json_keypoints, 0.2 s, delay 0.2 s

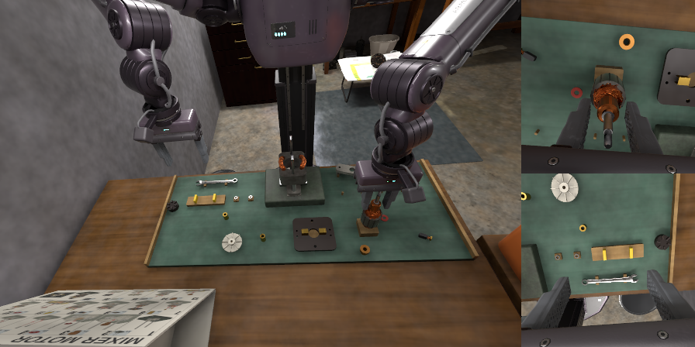R 466 -274 229, 0 0 -100, 4 -100 0, 80. L 537 158 128, 0 0 -100, 2 -100 0, 36. Base. Camera 879 -22 623, -66 -13 -74, -6 99 -13
{"right": {"points": [465.8, -273.9, 348.9, 463.9, -224.1, 228.9, 467.5, -323.9, 229.0]}, "left": {"points": [537.3, 158.1, 248.0, 538.0, 130.5, 128.0, 536.6, 186.2, 128.1]}, "base": [0.0, 0.0, 0.000]}

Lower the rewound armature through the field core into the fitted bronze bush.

{"left": {"points": [537.3, 158.1, 248.2, 537.7, 141.4, 128.1, 536.9, 175.1, 128.2]}, "base": [-0.2, 0.0, 0.000]}
